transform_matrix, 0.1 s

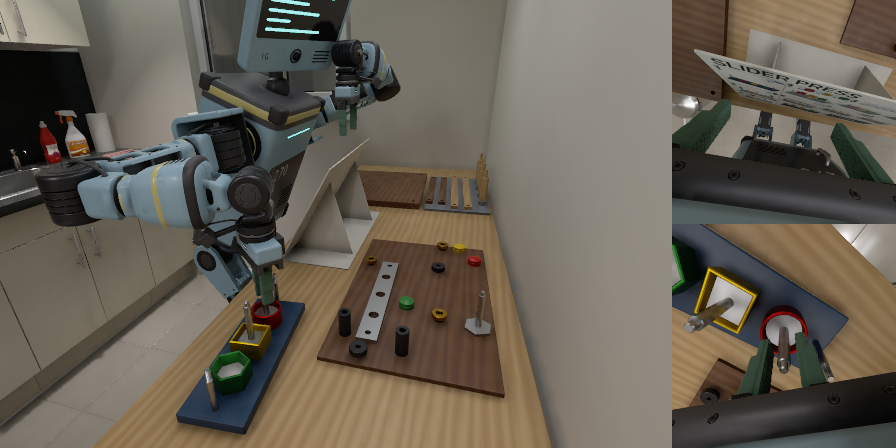R 272 -501 88, 0 0 -100, -75 66 0, 25. L 289 76 312, 0 0 -100, 0 -100 0, 110. Base. Camera 583 -1018 478, -28 88 -39, 96 29 -3
right matrix: -0.664 -0.748 -0.003 0.272 -0.748 0.664 -0.002 -0.501 0.003 0.001 -1.000 0.088; gripper: 0.025
left matrix: 1.000 -0.001 0.003 0.289 -0.001 -1.000 -0.001 0.076 0.003 0.001 -1.000 0.312; gripper: 0.110
base: 0.000 0.000 0.000

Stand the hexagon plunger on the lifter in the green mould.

right matrix: -0.664 -0.748 -0.003 0.272 -0.748 0.664 -0.003 -0.501 0.004 0.001 -1.000 0.092
